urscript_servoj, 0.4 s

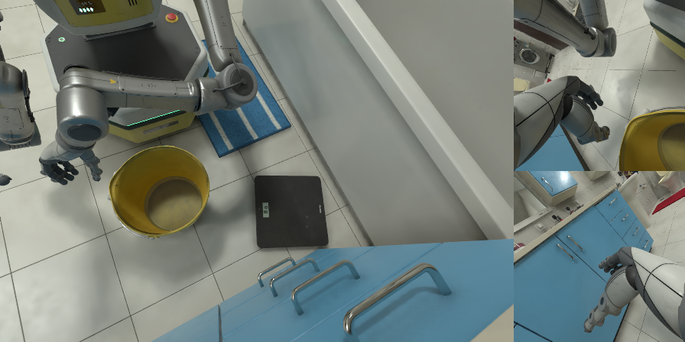R joints 23 22 -9 144 -16 -90 111, 582 -299 590, 91 38 -18, 39 -92 3, 104, tips 9 -10 133, 25 112 135, 7 113 135, -11 113 131. L joints 65 11 -60 108 64 -76 -31, 487 -209 360, 37 -7 -93, 52 84 14, 46, tips 14 -23 133, 24 -85 135, 6 -86 135, -11 -90 131. Torso joints 124. Camera 805 13 995, -23 27 -93, 43 89 15
servoj([0.4005, 0.3886, -0.1543, 2.5140, -0.2798, -1.5679, 1.9385]) # right
rq_move(0) # right
set_thumb([0.009, -0.010, 0.133]) # right
set_index([0.025, 0.112, 0.135]) # right
set_middle([0.007, 0.113, 0.135]) # right
set_ring([-0.011, 0.113, 0.131]) # right
servoj([1.1316, 0.1897, -1.0425, 1.8849, 1.1159, -1.3246, -0.5371]) # left
rq_move(141) # left
set_thumb([0.014, -0.023, 0.133]) # left
set_index([0.024, -0.085, 0.135]) # left
set_middle([0.006, -0.086, 0.135]) # left
set_ring([-0.011, -0.090, 0.131]) # left
set_torso([0.124])

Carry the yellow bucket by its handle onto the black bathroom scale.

servoj([1.1676, 0.1321, -1.1853, 1.8889, 1.0071, -1.3613, -0.5653]) # left
rq_move(105) # left
set_thumb([0.012, -0.012, 0.134]) # left
set_index([0.024, -0.089, 0.136]) # left
set_middle([0.006, -0.089, 0.136]) # left
